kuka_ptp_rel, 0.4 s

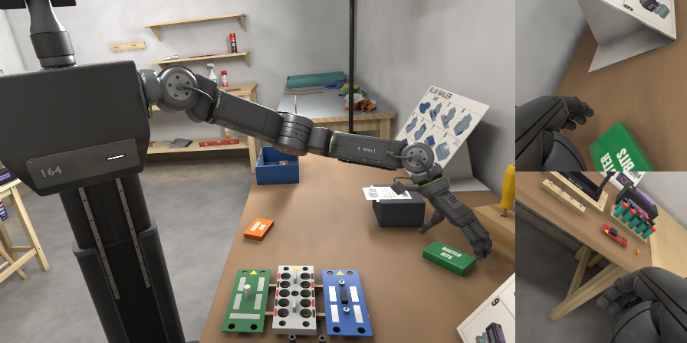R joints 101 81 -121 123 78 -40 4, 421 -280 992, -7 -6 -100, 76 64 -9, 60, tips 13 3 105, 18 75 106, 3 76 106, -10 76 102, -23 76 91. L joints 14 58 3 52 -105 52 146, 463 652 906, 0 0 -100, -99 -12 0, 81, tips 13 24 96, 18 -102 96, 4 -102 97, -11 -103 94, -24 -98 78. Torso joints 814. Base. Camera 824 50 1360, -84 38 -38, 45 89 -10

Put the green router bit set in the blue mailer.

L: PTP_REL {A1 1.76, A2 -2.51, A3 -1.35, A4 -3.85, A5 -0.34, A6 -2.47, A7 -2.56}
L: SET_thumb({thumb_x -0.1, thumb_y -0.8, thumb_z 0.7})
L: SET_index({index_x 0.0, index_y 0.8, index_z 0.7})
L: SET_ring({ring_x 0.0, ring_y 1.0, ring_z 0.0})
